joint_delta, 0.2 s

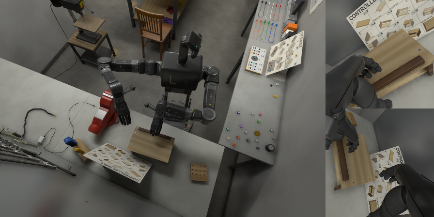R joints 131 80 -105 118 96 -72 2, 400 -331 330, 10 -14 -98, 82 57 0, 96, tips 15 -9 124, 21 103 125, 4 103 125, -13 103 121, -28 101 104. L joints 89 1 -88 99 53 -89 90, 415 -141 195, -1 -6 -100, -99 16 0, 72, tips 15 -6 125, 21 -90 126, 5 -96 127, -12 -88 122, -28 -89 109. Torso joints 375. Base. Camera 767 -15 1380, -40 -7 -91, -15 99 -1

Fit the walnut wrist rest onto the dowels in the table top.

R499500499501498502501500t501500500i500500500m500500500l500501499 L522519525544531469508524t500517499i500489500m499491498r500484500l500488495 T501 B500500500
